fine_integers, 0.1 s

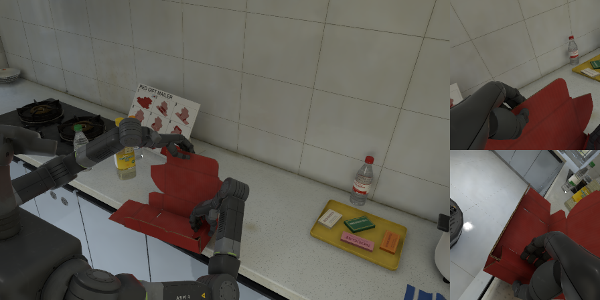R 535 -177 855, 0 -3 -100, -3 100 -3, 38, tips 15 23 123, 21 75 125, 4 77 125, -13 76 122, -27 73 109. L 620 -47 1050, 21 -40 -89, -93 19 -31, 0, tips 19 -60 115, 21 -72 125, 5 -66 124, -12 -64 121, -27 -83 110. Base. Camera -220 -642 1702, 76 40 -51, 49 -87 4
53484,-17665,85464,433,-31401,496,3830,1520,2253,12342,2099,7482,12506,374,7683,12512,-1269,7612,12158,-2750,7347,10890,61988,-4681,105043,18254,-23603,6998,0,1876,-6001,11482,2114,-7249,12531,451,-6600,12378,-1230,-6357,12102,-2744,-8283,10969,0,0,0

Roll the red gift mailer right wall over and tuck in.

53153,-18319,88428,175,-31426,-134,3395,1518,2238,12394,2093,7281,12486,367,7370,12491,-1277,7513,12143,-2758,7363,10891,61908,-4708,104254,18228,-23608,6768,0,1290,-7601,10282,2099,-5110,11913,458,-5375,11860,-1231,-6338,12096,-2739,-8284,10968,-5,4,1
